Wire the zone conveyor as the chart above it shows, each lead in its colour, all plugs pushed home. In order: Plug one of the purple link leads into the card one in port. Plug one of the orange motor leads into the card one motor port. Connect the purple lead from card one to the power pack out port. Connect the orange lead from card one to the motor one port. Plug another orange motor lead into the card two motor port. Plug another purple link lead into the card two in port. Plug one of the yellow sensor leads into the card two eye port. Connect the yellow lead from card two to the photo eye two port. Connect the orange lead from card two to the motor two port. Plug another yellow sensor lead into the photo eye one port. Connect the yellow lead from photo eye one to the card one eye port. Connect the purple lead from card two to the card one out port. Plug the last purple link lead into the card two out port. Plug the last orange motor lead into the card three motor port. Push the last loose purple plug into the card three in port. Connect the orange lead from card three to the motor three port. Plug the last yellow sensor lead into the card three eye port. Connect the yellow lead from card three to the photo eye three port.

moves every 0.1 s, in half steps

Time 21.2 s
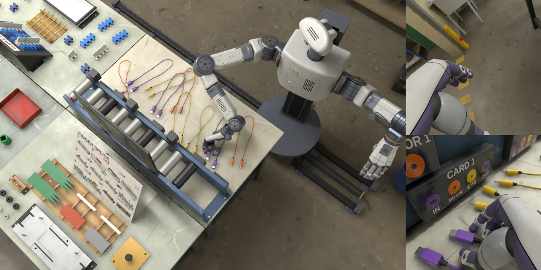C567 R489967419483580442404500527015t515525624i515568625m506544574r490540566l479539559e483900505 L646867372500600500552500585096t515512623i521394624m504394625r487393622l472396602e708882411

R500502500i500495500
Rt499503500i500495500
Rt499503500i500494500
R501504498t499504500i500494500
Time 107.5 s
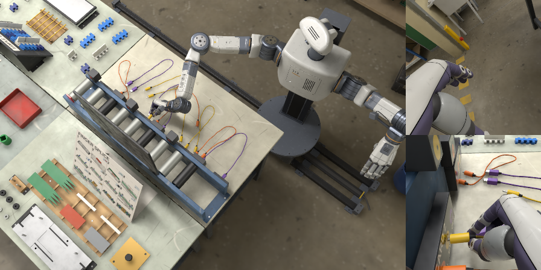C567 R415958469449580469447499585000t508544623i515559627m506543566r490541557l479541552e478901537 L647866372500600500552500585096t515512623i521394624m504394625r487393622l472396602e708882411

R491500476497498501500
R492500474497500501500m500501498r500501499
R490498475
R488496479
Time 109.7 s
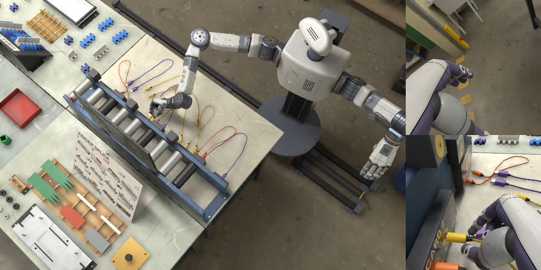C567 R415958470453580462437499578006t515531624i516562625m506544571r490540563l478539556e479901544 L647867372500600500552500585096t515512623i521394624m504394625r487393622l472396602e708882411

R505500509500482500500t501498500i500502500m500500502r500500502l501500502
Rt499501500m500500502r500500502
Rm500500502r500500502l500500502
Rl500500502
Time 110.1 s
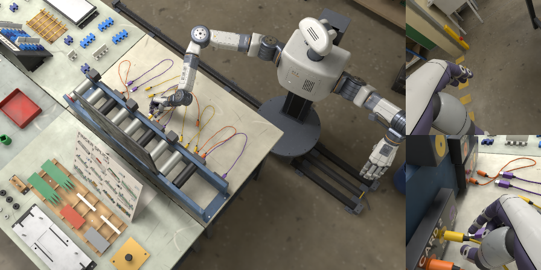C567 R416958471456580459431499572009t515530625i516564625m506544574r490540565l479539558e479901549 L646867372500600500552500585096t515512623i521394624m504394625r487393622l472396602e708882411

Rt500506500i500497501
R500502500500502500500
R498502499500504500500t500506500i500496500
R499500497500504500500t499505500i500494500
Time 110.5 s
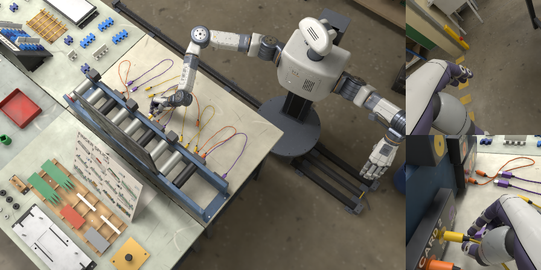C567 R416958471455580460432499574001t515536625i516560626m506544574r490540566l478539560e479901548 L646867372500600500552500585096t515512623i521394624m504394625r487393622l472396602e708882411

R501500498500504500500t500505500i501494500
R500500500500506500500t500500499i501494500
R498500499i501494499
R497500496500504500500t501506498m500500499r500500499l500500499
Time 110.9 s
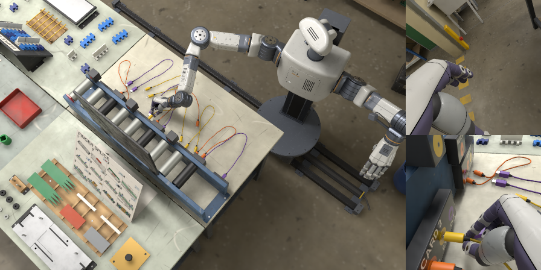C567 R416958471454580461435499576000t515536624i517554626m506544574r490540566l478539560e479901547 L646867372500600500552500585096t515512623i521394624m504394625r487393622l472396602e708882411

R496498494500506500500t501509498i500496498m500500497r500500497l501500497
R495498491500510500500i500496498
R494498489499512502500t502508498i501494497m500500497r500500497l501500497
R492498483499514502500t502508498i501492497m500500497r500500497
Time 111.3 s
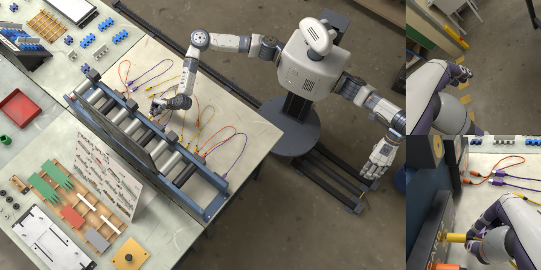C567 R415958470451580465441499581000t512540624i516555625m506544571r490540562l479539556e479901543 L646867372500600500552500585096t515512623i521394624m504394625r487393622l472396602e708882411

R491498481498512499500t504508498i502491497m500500497l500500498
R490496478498510499500t505509498i502489497m500500497r500500497l500500498
R487498476t505509498i502487496m500500497l500501498
R489498477499502502500t506509497m500500497r500501497l500501498
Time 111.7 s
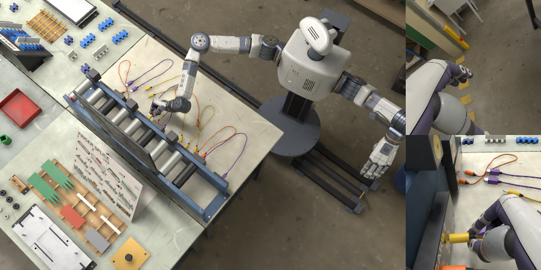C567 R415958469449580469447499585000t509544623i516558627m506544567r490540559l479540553e478901537 L647867372500600500552500585096t515512623i521394624m504394625r487393622l472396602e708882411

Rm500500497l500501498
Rm500500497r500501498l500501498
hold
hold
R491498478i503484494m500501499r500501499l500501499
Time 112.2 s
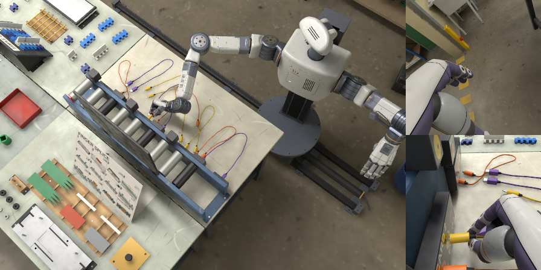C567 R415958469449580470448499585000t509544622i515559627m507544564r490541557l478541551e478900536 L647866372500600500552500585096t515512623i521394624m504394625r487393622l472396602e708882411

R493498477497500501500
R491496478
R490494484r499501499
R488494488
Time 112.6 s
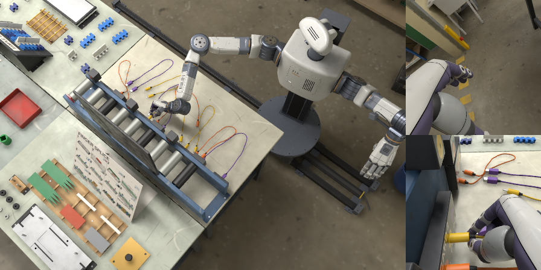C567 R414958468449580470449499586000t509544622i516559626m507545563r490542556l478542551e478900535 L647867372500600500552500585096t515512623i521394624m504394625r487393622l472396602e708882411

R487498490
R489502486
R491502482
R493500481
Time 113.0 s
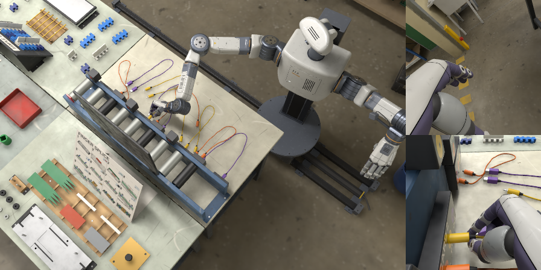C567 R414958468448580470449499586000t509544622i516558626m507545563r490543556l478542550e478901535 L647867372500600500552500585096t515512623i521394624m504394625r487393622l472396602e708882411

R496496480
R493496481
R490496484
hold
hold
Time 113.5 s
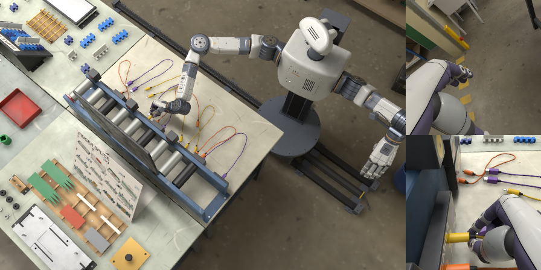C567 R414958468449580470449499586000t509544622i516558626m507545563r490543556l478542550e478901535 L647867372500600500552500585096t515512623i521394624m504394625r487393622l472396602e708882411

hold
R494498493499498502500t507505499i502487496r500500501l500499501
R498500499t506494501i501497498m500499504r501498503l500500503
R498500499500500500500t506482502i500510499m500497506r500498506l501498504
R498498499t505479502i499515500m500499506r500498508l501498505
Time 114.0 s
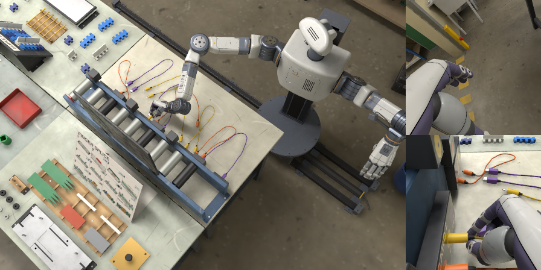C567 R415958468448580470449499586000t511538623i516559625m507543567r490541559l478541553e478901536 L646867372500600500552500585096t515512623i521394624m504394625r487393622l472396602e708882411

R504488502t505480501i499515500
R510476507500498500500t501491500i499507500m500500502r500500504
R522458504500490500500t500498500i500501500m500500505l500500502
R536450495500482500500
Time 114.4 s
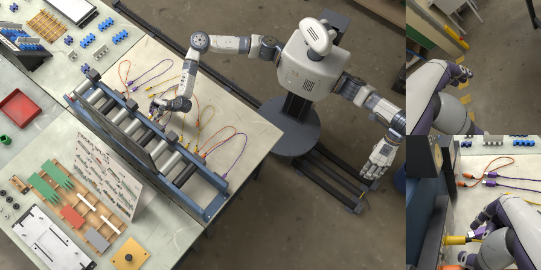C567 R417953469449580469446499584023t515520624i515573625m507543572r490540565l478540557e478899540 L646867372500600500552500585096t515512623i521394624m504394625r487393622l472396602e708882411

R545462479499472502500l500500502
R551484467500464500500
R554498461500462500500e503496521
R554502461500462500500e503494517
